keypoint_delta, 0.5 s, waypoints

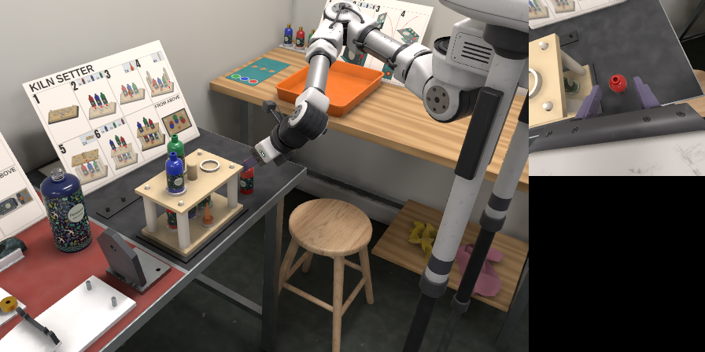R -11 662 1027, -53 74 41, 62 0 79, 58. Camera 1564, 1 57 82, 100 -3 0

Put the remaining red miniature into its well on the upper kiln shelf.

R482548514502502498502502498
